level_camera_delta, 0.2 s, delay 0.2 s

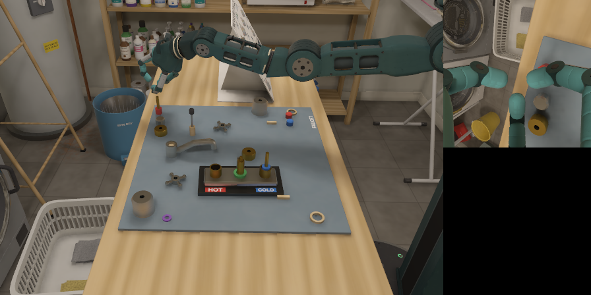R -206 572 1086, -48 86 18, 81 51 -30, 23, tips 0 -20 137, 18 10 136, -17 10 137. Base. Camera 680, 0 60 80, 100 -1 0

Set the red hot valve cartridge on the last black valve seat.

R500521500500500500499t500500500i500500500m500500500
